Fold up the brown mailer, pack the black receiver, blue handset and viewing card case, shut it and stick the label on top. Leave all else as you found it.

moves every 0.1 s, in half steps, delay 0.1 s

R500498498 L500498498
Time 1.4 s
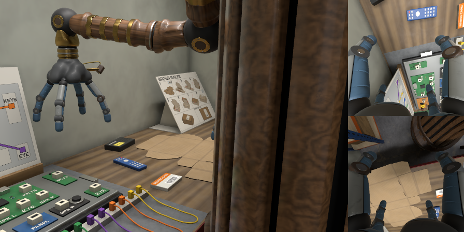C513 R557570471500600500400500500196t500390679i609500679m500609679r391500679e648504421 L418557475500600500600500500195t500610679i610500679m500390679r390500679e516493441

Lt500491504i495500502m500505502r505500502
Lt500455512i483498507m500517507r517499507
Lt500418508i445496512m499555512r555498512
Lt500394486i434496509m499566509r566497509
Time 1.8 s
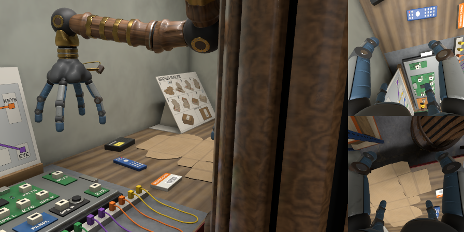C513 R557570471500600500400500500196t500390679i609500679m500609679r391500679e648504421 L418557475500600500600500500158t500579689i599499684m500401684r401499684e516493441

Lt500412472i440497502m499560502r560497502
Lt500451476i468498498m500532498r532498498
Lt500483489
Lt500490492
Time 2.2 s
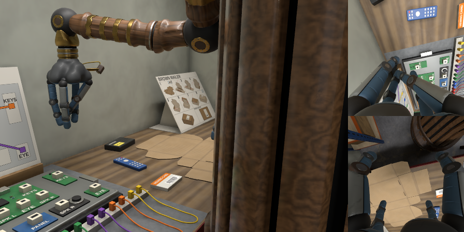C513 R557570471500600500400500500196t500390679i609500679m500609679r391500679e648504421 L418557475500600500600500500000t500478665i534495690m499466690r466496690e516493441

Li499500500m500502500r501500500
Rt500509504i495500502m500495502r505500502
Rt500544512i477502509m500477509r523501509 Lm500502500
Rt500582508i450504512m499450512r550502512
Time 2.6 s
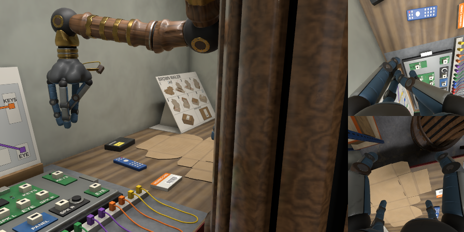C513 R557570471500600500400500500190t500397682i607500680m500607680r393500680e648504421 L418557475500600500600500500000t500474662i532495689m499465690r468496689e516493441

Rt500606486i441504509m499441509r559503509 Lt500497498
Rt500589471i447503502m499447502r553503502
Rt500548476i469502499m500469499r531502499 Lt500498498
Lt500499499
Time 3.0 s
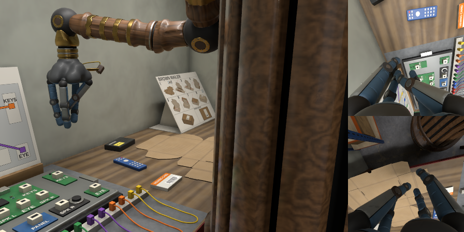C513 R557570471500600500400500500008t500516670i543505691m499543691r457503691e648504421 L418557475500600500600500500000t500474662i532495689m499465690r468496689e516493441

Rt500509492i492500499m500492499r508500499 Lt500496496
Lt500496497
Rt500506495e491508489 Lt500497497
Rm500497499e481522472
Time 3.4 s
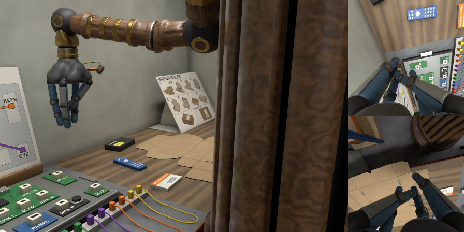C513 R557570471500600500400500500000t500526662i532505690m499535690r468504690e648504421 L418557475500600500600500500000t500474662i532495689m499465690r468496689e516493441

Rt500502499e471530463 Lt500496496
Rt500503497e468532461 Lt500499499m500502499
Rt500503497e466530460
Re466526462
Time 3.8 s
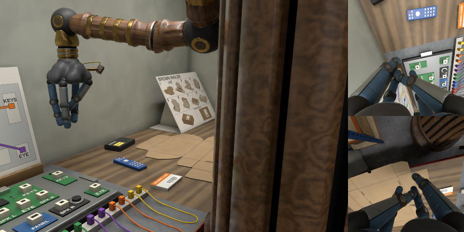C513 R557570471500600499400500500000t500527661i532505690m499535690r468504690e643510413 L418557475500600500600500500000t500475662i532495689m499466690r468496689e516493441

Re463524464
Rt500502498m500498500e463522464 Lm500502500
Re461520466
Rm500497499e461518468
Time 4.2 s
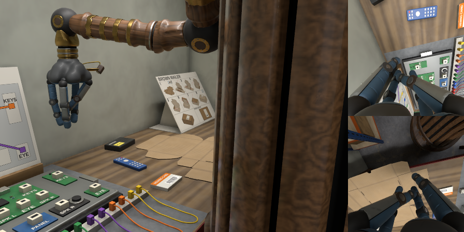C513 R557570471500600499400500500000t500527661i532505690m499536690r468504690e635516404 L418557475500600500600500500000t500475662i532495689m499465690r468496689e516493441

Rt500501499e470512475
hold
R502500498m500498500
Rt500501499
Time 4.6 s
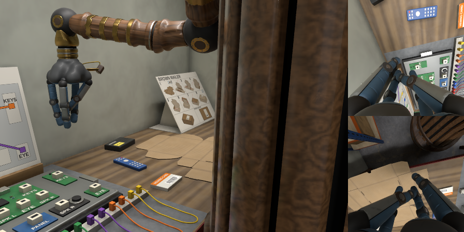C513 R557570471500600500400500500000t500527661i532505690m499535690r468504690e628519398 L418557475500600500600500500000t500475663i532495689m499465690r468496689e516493441

L502498498
Rm500496499
hold
B500496505
B499490515
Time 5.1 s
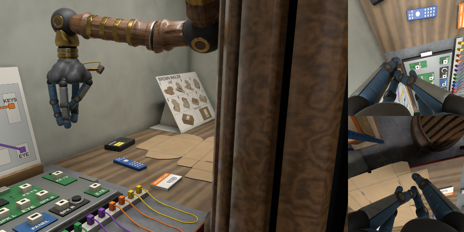C513 R557570471500600500400500500000t500526662i532505690m499534690r468504690e628519398 L418557475500600500600500500000t500475663i532495689m499465690r468496689e516493441

B499482526
Rt500501499m500498500 B498474536
B498466546
B498460555
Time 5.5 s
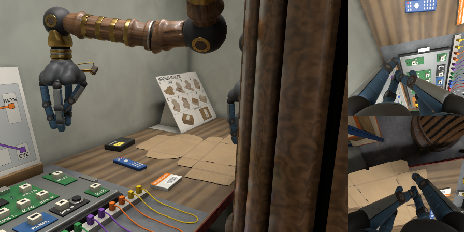C513 R554570471500600500400500493000t500526662i532505690m499535690r468504690e632519403 L416558464500600500600500507000t500475663i532495689m499465690r468496689e517493437

Rt500501499m500497499 B499456562
B499452568
B499448573
B499446575
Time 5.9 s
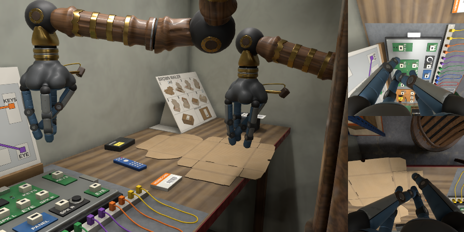C513 R551570469500600500403500474000t500526662i532505690m499534690r468504690e639519417 L416557436500600500597500526000t500475663i532495689m499465690r468496689e520493429

Rt500502499 B499446576
B499447576
Rt500502498 B499448574
Rt500503497 B499450569
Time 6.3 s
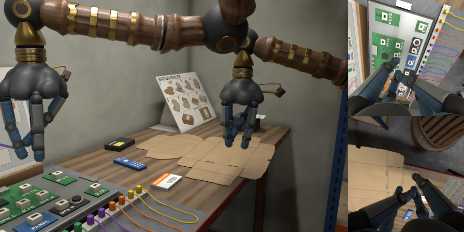C513 R547570466500600500412500452000t500526662i532505690m499535690r468504690e645519436 L423557403500600500588500548000t500475663i532495689m499465690r468496689e525493420

Rt500503497 B499454564
Rt500502498 B498460557
B498466549
Rt500501499m500498500 B499472539
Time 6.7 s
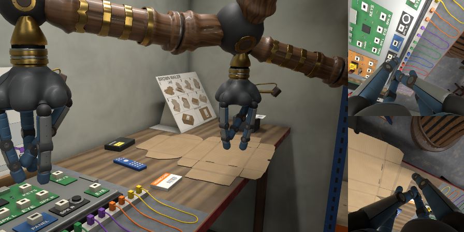C513 R544570463500600500424500436000t500527661i532505690m499535690r468504690e645519453 L436557376500600500577500564000t500475663i532495689m499465690r468496689e532493413

Rt500501499 B499480529
B499488518
Rt500501499
Rt500501499
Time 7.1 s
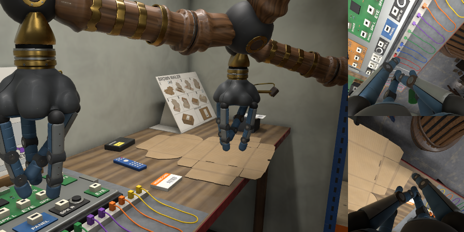C513 R542570461500600500430500429000t500526662i532505690m499536691r468504690e645519461 L443557365500600500570500571000t500475663i532495689m499465690r468496689e535493411

Rt500504496m500497499
Rm500496499
Rm500497499
Rt500504496
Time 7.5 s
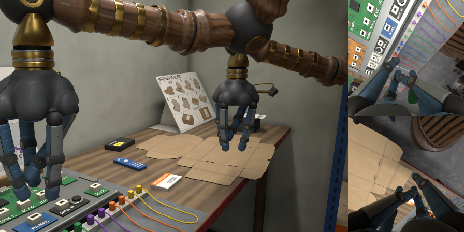C513 R542570461500600500430500429000t500527661i532505690m499535690r468504690e645519461 L442558364500600500570500571000t500475663i532495689m499465690r468496689e535493411

hold
Rm500498500
hold
hold
Rm500496499
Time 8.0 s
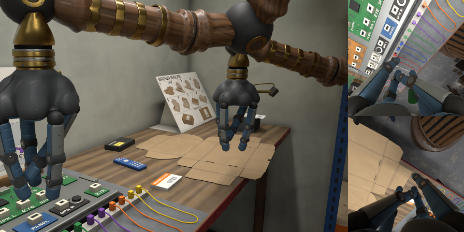C513 R542570461500600500430500429000t500528660i532505690m499537691r468504690e645519461 L443557364500600500570500571000t500475663i532495689m499465690r468496689e536493411

R501498502
R501498504500502500500
R502496509501504502500m500497499
R502496512501504502500m500498499
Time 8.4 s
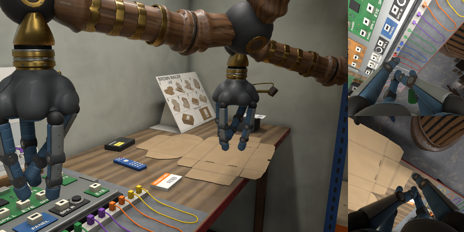C513 R542570462500600500429500429000t500528660i532505690m499536690r468504690e644518461 L443557364500600500570500571000t500475663i532495689m499465690r468496689e536493411

R498494514501506502500
R498494520501508502500m500499500
R496492524501510502500m500499500
R496490527501510502500
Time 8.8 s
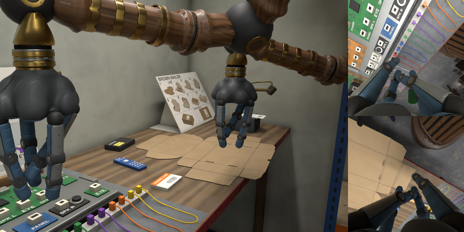C513 R541569466499600501425500433000t500528659i532505690m499536690r468504690e644518462 L443557364500600500570500571000t500475663i532495689m499465690r468496689e536493411

R497490528503512503500m500499500
R495490532503514503500e495498504
R495488535503514503500
R493486539503516503500t500500499
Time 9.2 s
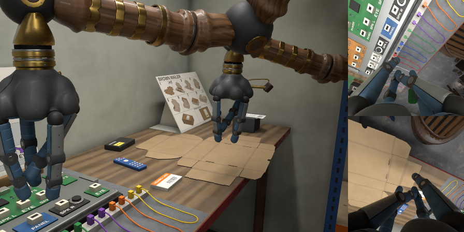C513 R539567473498600502419500441000t500529659i532505690m499538690r468504690e643518464 L443557364500600500570500571000t500475663i532495689m499465690r468496689e536493411

R492484545502518506500t500500499
R493482546502520506500t500502498e492496509
R495480548504520505500t500501500m500497500e489496509
R494478551504520505500t500502499e488494514
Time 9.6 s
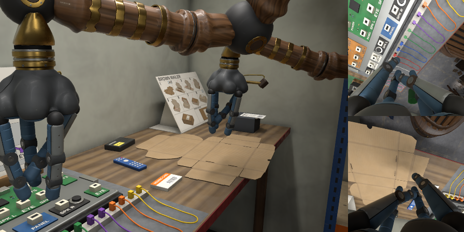C513 R537563483495600504412498453000t500528659i532505690m499537690r468504690e642517466 L443558364500600500570500571000t500475663i532495689m499465690r468496689e536493411

R493476555502522506500m500496499e490492516
R494476556502524506500t500501499m500495499e488492514
R493476559503526507500m500495499e488492514
R493472559502526509500m500495499e487492516
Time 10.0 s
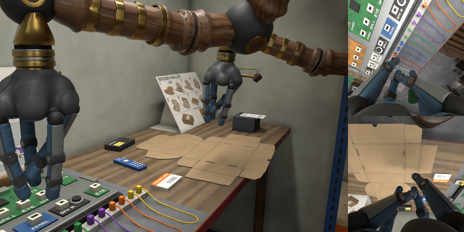C513 R535558495492599507405495470000t500528660i532505690m499537691r468504690e639515468 L443557364500600500570500571000t500475663i532495689m499465690r468496689e536493411

R496468562502528509500e487492516
R496468565502528509500e485490517
R497468567502530509500t500501500m500496499e485490517
R498466565502530509500m500497499e485490517
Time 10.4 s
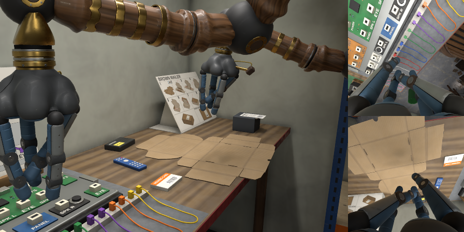C513 R533552510488599510401489491000t500528660i532505690m499536690r468504690e637514471 L443557364500600500570500571000t500475663i532495689m499465690r468496689e536493411

R500464567502530512500e484490515
R498460568500532513500t500501498e484488515
R501460568499534511500t500500499m500499500e481488518
R504460569499534511500t500500499e480488516
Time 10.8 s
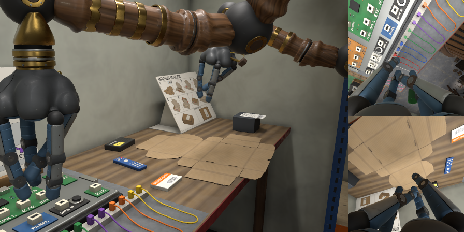C513 R532543525483598513403481516000t500528660i532505690m499536690r468504690e634512474 L443557364500600500570500571000t500475663i532495689m499465690r468496689e536493411

R505460567500534513500t500503497e480488513
R507458566498536514500t500502498m500497499e480488513
R510460567496536514500e480488513
R511460565496536514500t500502498m500498499e478486515
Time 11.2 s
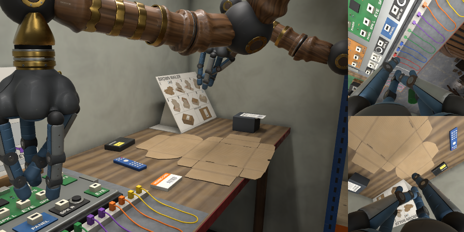C513 R533535541478596516413473542000t500529659i532505690m499537690r468504690e630509477 L443557364500600500570500571000t500475663i532495689m499465690r468496689e536493411

R513460564496536514500e479486512
R514460563495538517500m500496500e478488510
R515460560493538516500e478488510
R516464559493538516500m500495499e476486512
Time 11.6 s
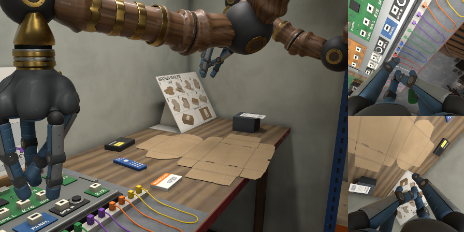C513 R535526556472594519433467566000t500529659i532505690m499537690r468504690e625507480 L443557364500600500570500571000t500475663i532495689m499465690r468496689e536493411

R518466557491538517500m500496499e476486509
R521468555489538519500e475486507
R523470551488538517500m500498499e475486507
R523474548488540517500e474486506
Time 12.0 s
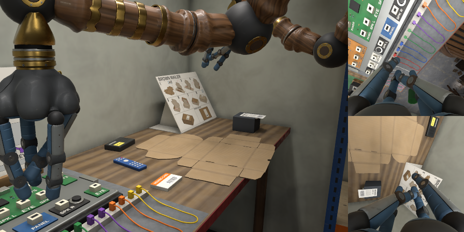C513 R539519569465591520460466585000t500529659i532505690m499536690r468504690e620504481 L443557364500600500570500571000t500475663i532495689m499465690r468496689e536493411

R523478545487540518500m500499500e473486504
R525482541484538518500t500501499m500501500e473486504
R524486537484538518500m500501500e473486504
R525490534482538519500m500499500e473486501
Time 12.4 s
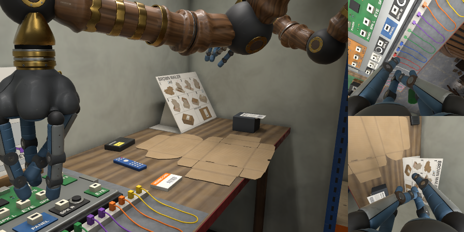C513 R544514579458589520492474596000t500529659i532505690m499538690r468504690e615501482 L443557364500600500570500571000t500475663i532495689m499465690r468496689e536493411

R525496531479538519500m500498500e472486500
R524500527479536519500t500502499e472486500
R522506521478536518500e472488497
R521512517475536517500t500501499e473488496
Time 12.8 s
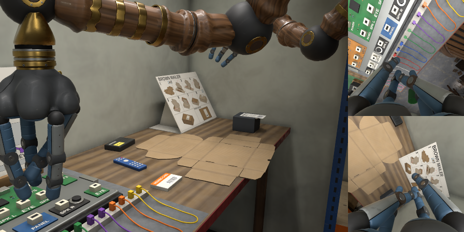C513 R549514586450585519522492597000t500530659i532505690m499538690r468504690e609499482 L443557364500600500570500571000t500475663i532495689m499465690r468496689e536493411

R520516512475536517500e472488494
R519520508475536517500e473488491
R517526502473534517500e473488491
R514530499471534518500e473486491
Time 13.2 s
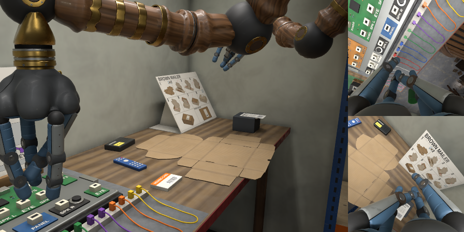C513 R552519589444581516548516586000t500529659i532505690m499538690r468504690e604497480 L443557364500600500570500571000t500475663i532495689m499465690r468496689e536493411

R511534494470534517500e473488488
R508540488468532515500e473490488
R506544482468530515500e472490487
R502546478468530515500e473488486
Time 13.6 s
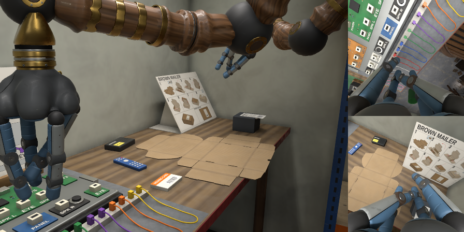C513 R554527587436576512563542565000t500529659i532505690m499538690r468504690e598495477 L443557364500600500570500571000t500475663i532495689m499465690r468496689e536493411

R500550472466530515500e475488484
R498552466464528513500e475490484
R496552463464528513500e475490484
R493550462464528513500e475488484
